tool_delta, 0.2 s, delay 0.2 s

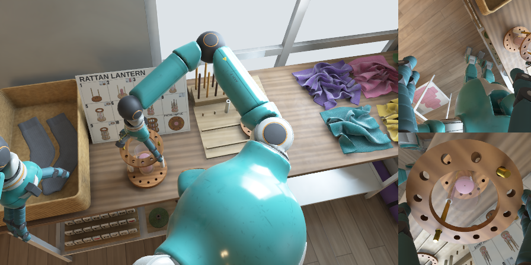R -170 959 523, 1 100 1, -81 0 59, 126, tips 0 -84 141, 12 81 142, -12 82 142. L -317 665 219, 0 100 1, 39 -1 92, 126, tips 0 75 145, 12 -74 147, -12 -74 147. Base. Camera 1162, 3 85 52, 100 -4 0

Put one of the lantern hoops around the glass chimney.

R500500558t500515506i500488505m500488505 L500500500 B500500500
